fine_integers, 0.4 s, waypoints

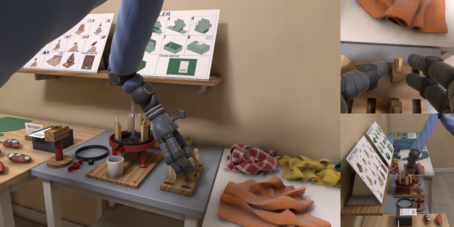R 702 -257 75, 13 -60 -79, -96 -27 4, 26, tips 0 -25 177, 15 24 178, -15 24 179. Base. Camera 141 -580 395, 79 56 -24, 59 -81 3
70188,-25666,7483,20987,-15706,6852,2602,0,-2497,17666,1517,2358,17811,-1517,2352,17857,0,0,0

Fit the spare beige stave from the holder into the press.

70197,-25655,7569,21008,-15713,6852,1574,0,-1997,17666,1517,1858,17811,-1517,1752,17857,0,-2,3
